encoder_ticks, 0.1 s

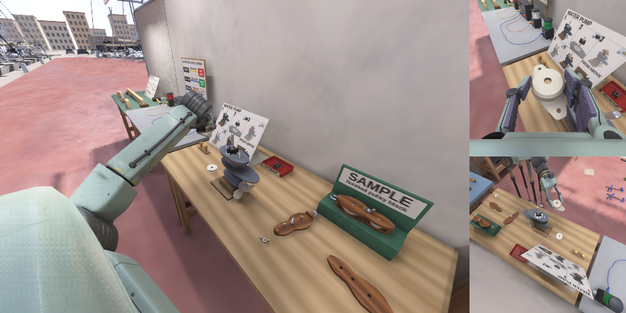R joints -104 100 71 91 -65 -63 139, 640 594 1098, 56 62 -54, 74 -67 0, 59. Torso joints 618. Base. Head 41 32. Camera 223 59 1369, 64 56 -53, 66 -75 0
865,3188,2856,3081,1305,1329,3626,59,618,0,0,2048,2517,2416

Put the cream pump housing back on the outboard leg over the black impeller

901,3235,2842,3109,1320,1257,3533,51,618,0,0,2048,2516,2416
